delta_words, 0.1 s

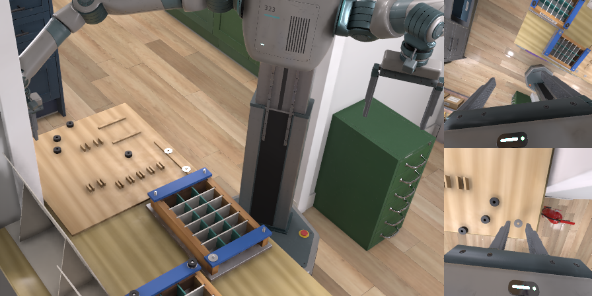R -585 1393 1633, 1 100 0, -81 1 -59, 43. L 486 866 1171, 0 100 0, -96 0 28, 128. Base. Camera 2320, 5 65 76, 100 -7 0

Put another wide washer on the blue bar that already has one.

R left 8 down 16 away 6 ccw 3 tipleft 1 L right 0 tipaway 0 B500500500
